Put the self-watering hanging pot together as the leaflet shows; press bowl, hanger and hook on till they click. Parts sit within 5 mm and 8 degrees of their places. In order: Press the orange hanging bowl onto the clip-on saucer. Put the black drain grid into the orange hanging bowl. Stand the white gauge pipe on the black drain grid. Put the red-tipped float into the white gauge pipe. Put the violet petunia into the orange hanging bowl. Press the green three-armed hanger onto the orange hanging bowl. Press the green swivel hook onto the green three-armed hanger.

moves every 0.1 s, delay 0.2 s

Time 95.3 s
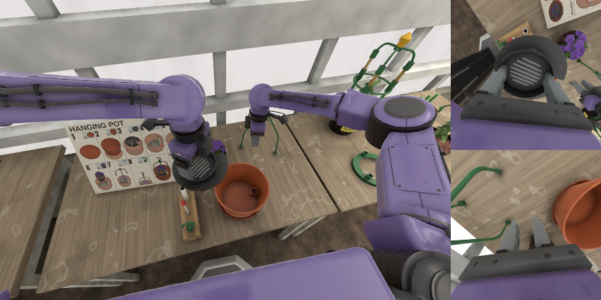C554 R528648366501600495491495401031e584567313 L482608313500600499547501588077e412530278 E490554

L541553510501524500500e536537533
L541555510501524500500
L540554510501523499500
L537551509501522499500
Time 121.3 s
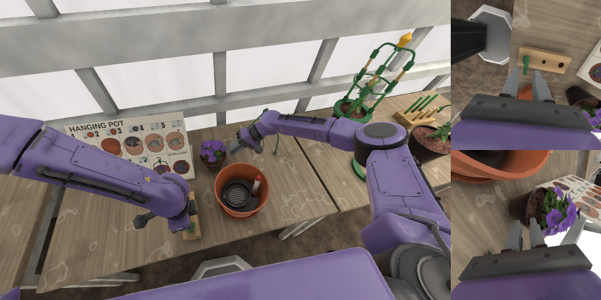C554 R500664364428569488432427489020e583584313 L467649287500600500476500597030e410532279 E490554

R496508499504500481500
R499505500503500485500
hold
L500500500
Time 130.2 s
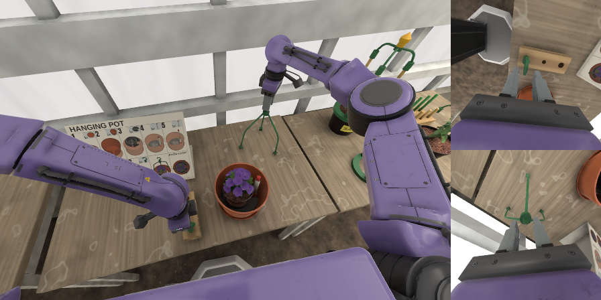C554 R541627394500600500454500411032e570560316 L467649287500600500476500597030e410533279 E490554

hold
hold
hold
hold
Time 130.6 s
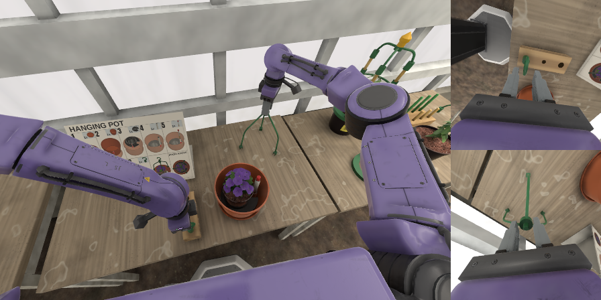C554 R541631394500600500454500411032e571563317 L467649287500600500476500597030e410533279 E490554

R499500500500500500468
hold
hold
hold
R499496498
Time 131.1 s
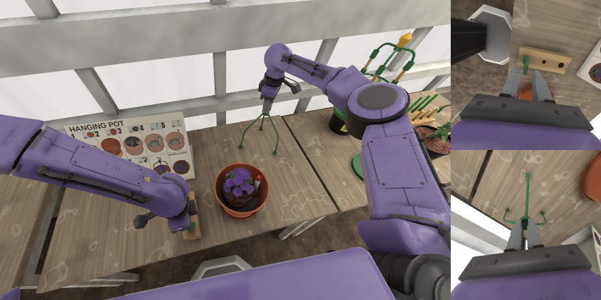C554 R541631394500600500454500411011e571563317 L467649287500600500476500597030e410533279 E490554

R497486493
R492475483
R484468467
R478464455500501500500
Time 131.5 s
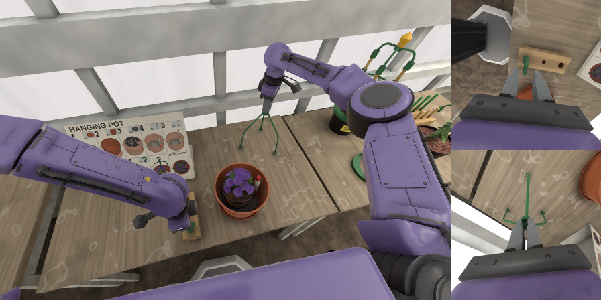C554 R540627392500600500454500411011e573559315 L467649287500600499476501597030e410532279 E490554

R475461448
R475458448e522467480
R476454450499501500500e516469481
R476450453e512471481
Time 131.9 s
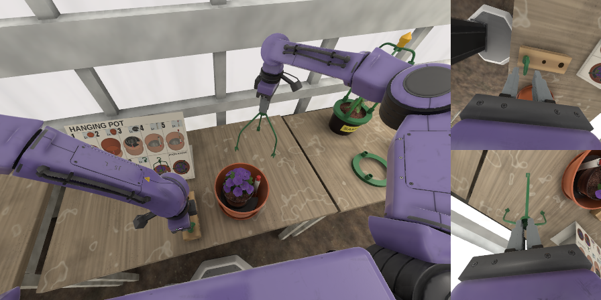C554 R532615377500600501453501412011e581548310 L467649287500600500476501597030e410533279 E490554

R477448455499501500500
R477447455
R477447455
R477450452499501500500
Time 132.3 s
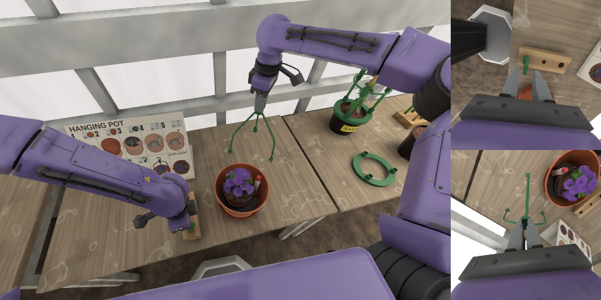C554 R524599362500600501452501412011e584538303 L467649287500600500476501597030e410533279 E490554

R478457448e502473478
R479471442500501500500e506478478
R482491437e510485480
R486511437499501500500e513492484
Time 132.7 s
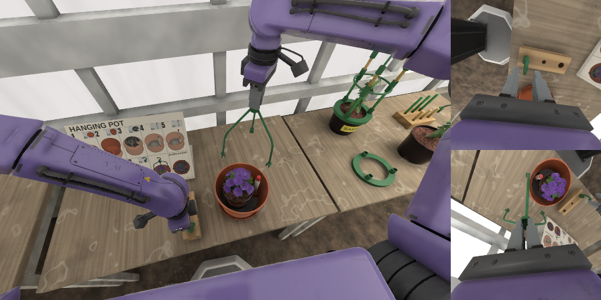C554 R517584346500600501451501413011e585528296 L467649287500600500476501597030e410533279 E490554

R491529442
R495535451 L500500500
R498533463
R499524475
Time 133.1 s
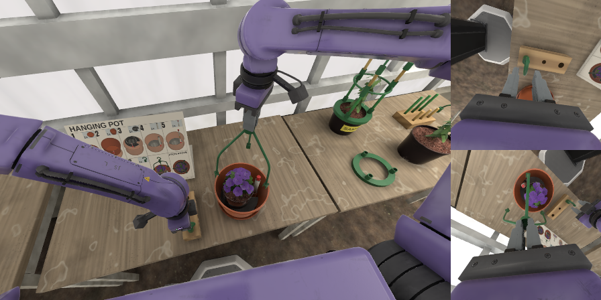C554 R513590327500600501451501413011e589526292 L467649287500600500476500597030e410532279 E490554

R499513486
hold
hold
hold
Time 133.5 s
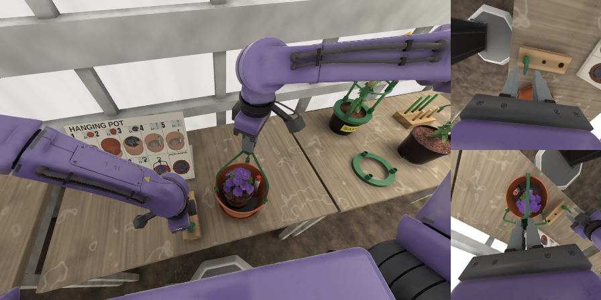C554 R513596320500600500451500413011e590527291 L467649287500600500476500597030e410532279 E490554

hold
R499502500500501500500
R498505500
R498507500
R499509500
R500510500
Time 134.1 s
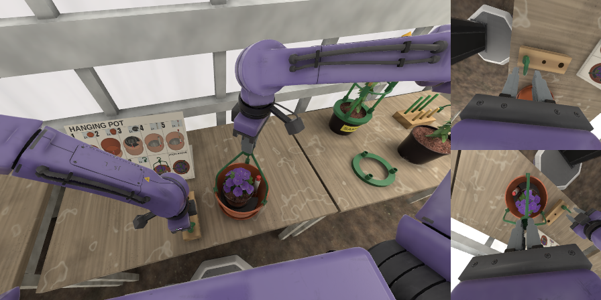C554 R513597320500600500450500413011e590527292 L467649287500600500476500597030e410532279 E490554

R500510500
R500510500
R500509500e501506505
R500510501
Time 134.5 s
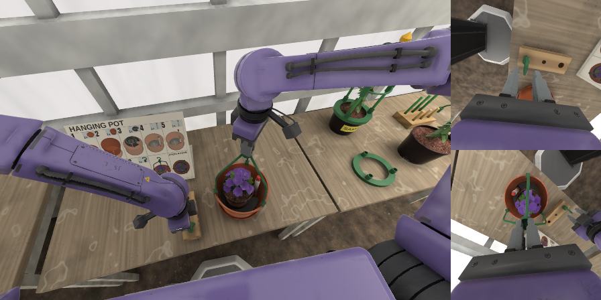C554 R512600320500600500450500413011e590528293 L467649287500600500476500597030e410532279 E490554

R500511501
R501514502
R501516503
R500516503
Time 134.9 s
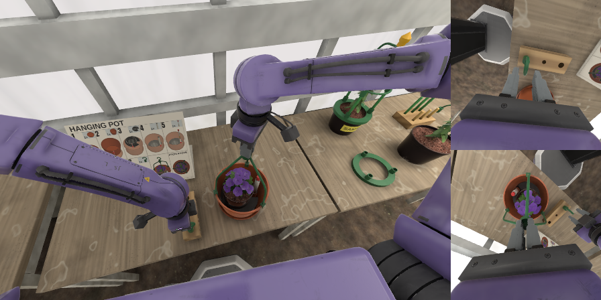C554 R512602321500600500450500414011e590529295 L467649287500600500476500597030e410533280 E490554

R500515503
R500510502
R500505501
R500499500
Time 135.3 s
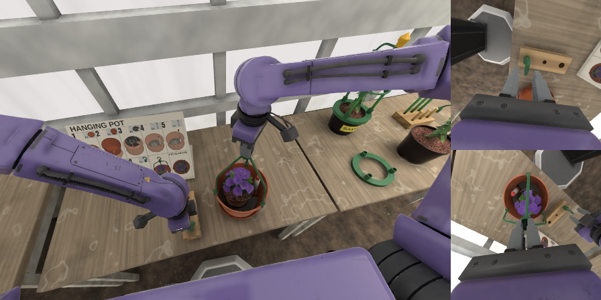C554 R512603322500600500450500414011e590530295 L467649287500600500476500597030e410533280 E490554

R500493500
R500489500
R500486499
hold
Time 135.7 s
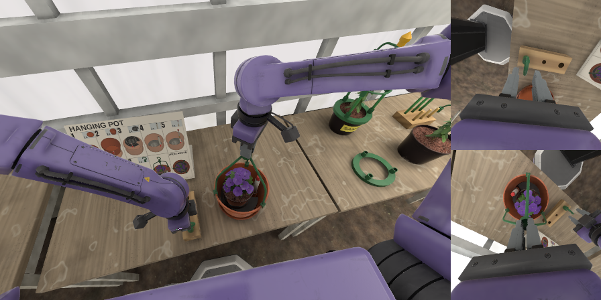C554 R513602320500600500450500413011e590528293 L467649287500600500476501597030e410532279 E490554

hold
hold
R500496500
hold
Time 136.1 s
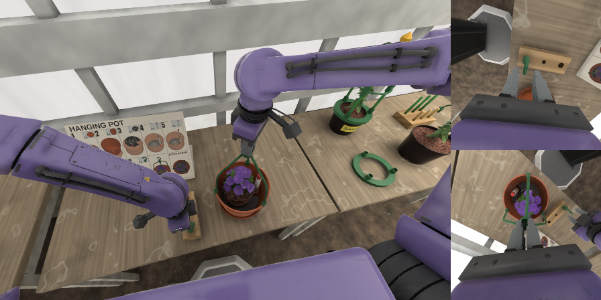C554 R513599320500600500450500413011e590528292 L467649287500600500476500597030e410532279 E490554

hold
R499497499
hold
hold
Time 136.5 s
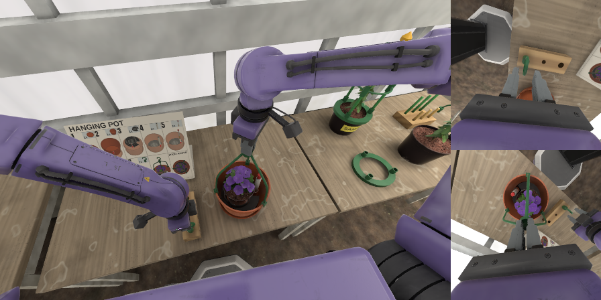C554 R513599320500600500450500413011e590527292 L467649287500600500476501597030e410532279 E490554

hold
R500502500 L499509499501500501503
R500505499 L499518499
R500507499 L499528499
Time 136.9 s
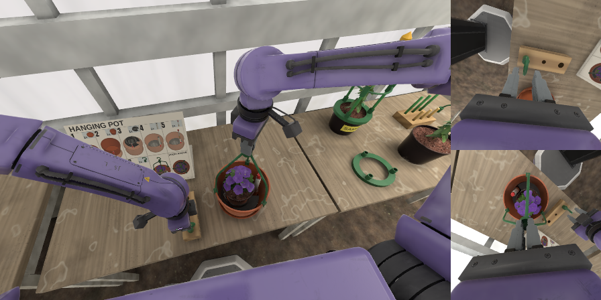C554 R513599320500600500450500413011e590527292 L467650287500600500476500597033e411532279 E490554

R501506500 L499533500e513521519
R500505500e500504504 L499535499e512524519
R500503500 L499533499
L499527499
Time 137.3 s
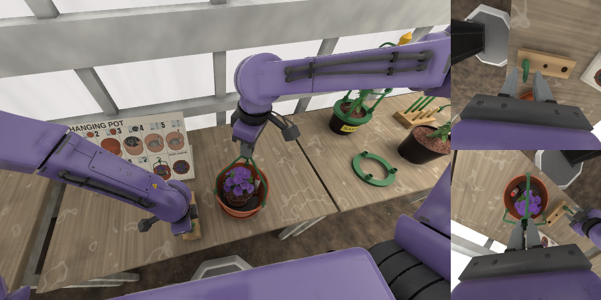C554 R513602320500600500450500413011e590528293 L467660287499600500476500597033e415538285 E490554

R500499499 L500520499
L500512499
hold
L500502500
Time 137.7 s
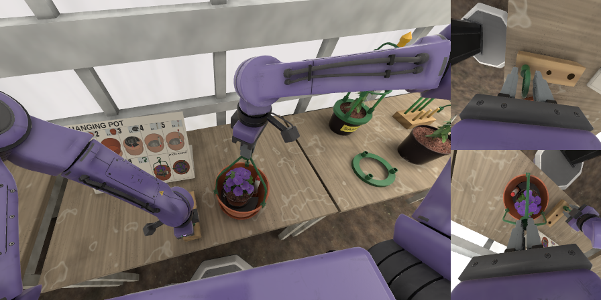C554 R513602320500600500450500414011e590529294 L466667287499600500476500597033e418544289 E490554

hold
hold
R500501499500500500515 L500500500500500500467
hold
hold
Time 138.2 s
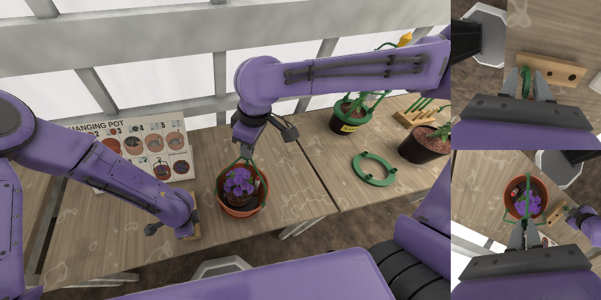C554 R513602320500600500450500414011e590529294 L467668287500600500476500597031e418544289 E490554

hold
R500499500 L500498500
R500491500 L500488500
R501482501 L502476501
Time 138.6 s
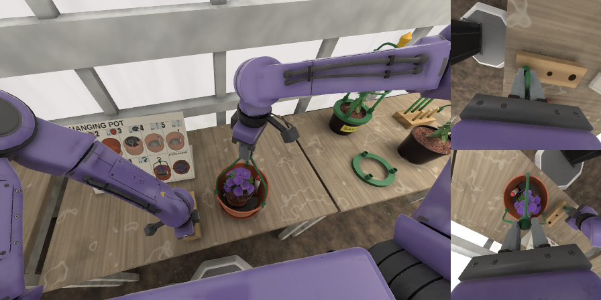C554 R513603320500600500450500414026e590529294 L467668287500600500476500597011e418544289 E490554

R509475506 L507464504e491476485
R519474513 L515456509e492476484
R533481523 L524450515e495477484
R544490531 L531447521e500479486
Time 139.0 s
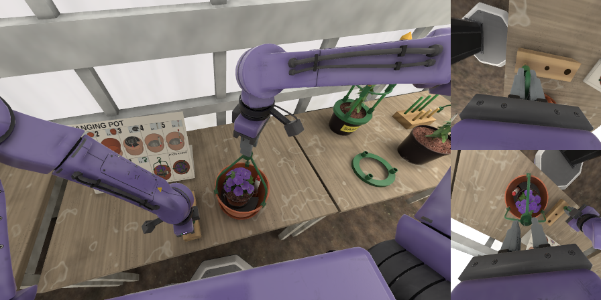C554 R515596322500600500450500413026e592528291 L469658288500600501476499597011e416538285 E490554

R552496536 L535445523e503482489
R554497536 L536444524e506484491
R553498535 L535443523e508485492
R549499533 L534442522500499500500e510486492
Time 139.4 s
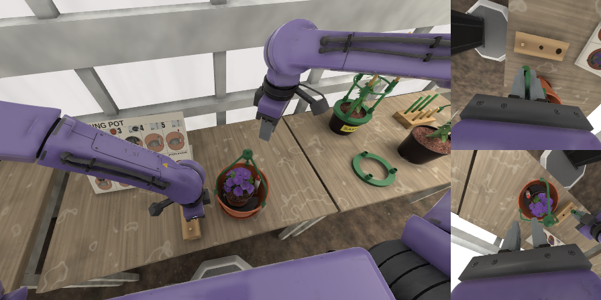C554 R530593332499600500450500413026e601533288 L479641295499600501476499597011e416531281 E490554

R541501528 L533441521
R531502521 L533441521
R519502513 L532441521
L532441521
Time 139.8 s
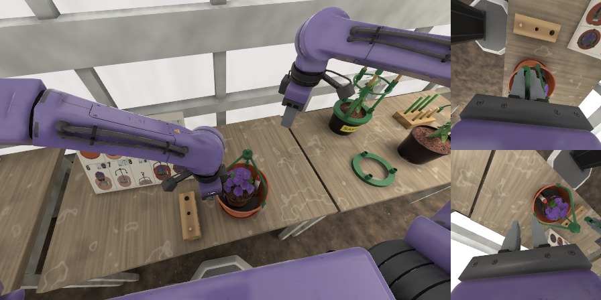C554 R544593342500600500450500413026e607538286 L490621302499600501475499597011e420526278 E490554

R503500502 L531440521e520491496
L532441521
L534447524
L535455527
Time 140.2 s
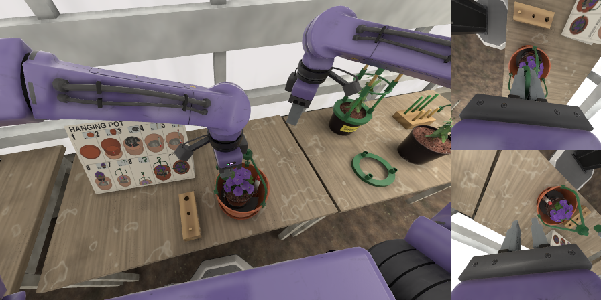C554 R547593344500600500450500413026e608539286 L500602310499600500475499597011e427522276 E490554

L533469526
L527483522
L517493515
hold
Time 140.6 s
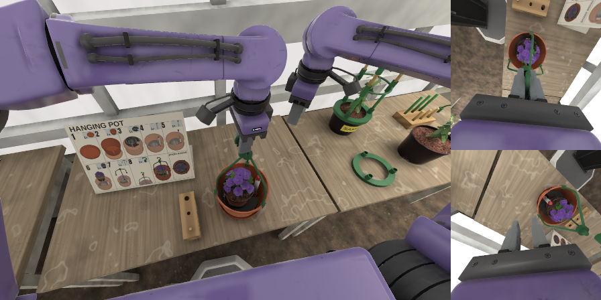C554 R547593344500600500450500413026e607539286 L511590318499600500475500597011e438523277 E490554

hold
hold
hold
hold
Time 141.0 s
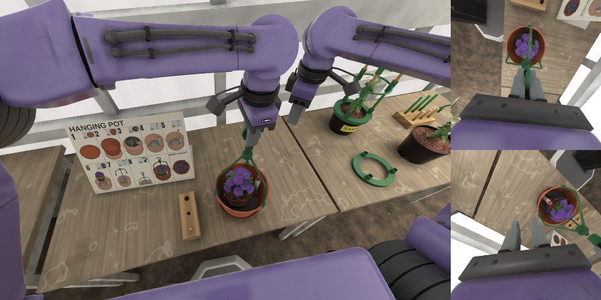C554 R547593344500600500450500413026e608539286 L513589320499600501475499597011e441524278 E490554

L500503501499500499500
L499506502
L499509502
L499510501500500499500
L500511500
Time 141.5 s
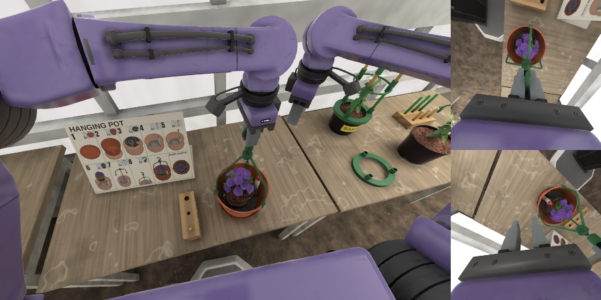C554 R547593344500600500450500413026e607539286 L513590320500600500475500597011e441524279 E490554

L500511500e497505505
L500511500
L500511500
L500512501
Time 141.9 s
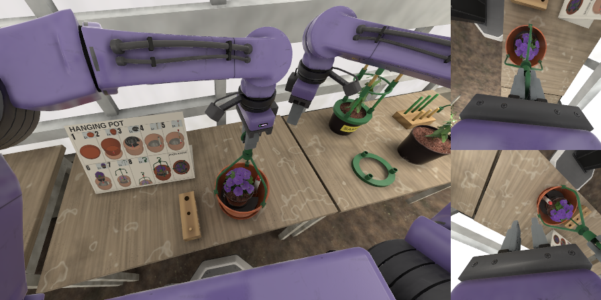C554 R547593344500600500450500413026e607539286 L513594320501600500475500597011e440526280 E490554

L500512502
L500513502
L500516503
L500517503
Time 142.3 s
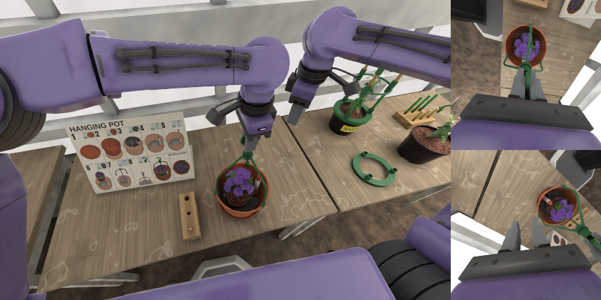C554 R547593344500600500450500413026e608539287 L513596321501600500475500597011e440527281 E490554

R500501503499500500500 L500515503
L500510501
L500504500
L499499500
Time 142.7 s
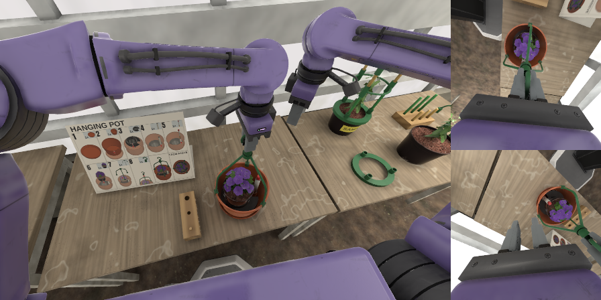C554 R547593344500600500450500413026e608539287 L513597322501600500475500597011e440527282 E490554

L499493499
L499489499
L500486499
L500488499
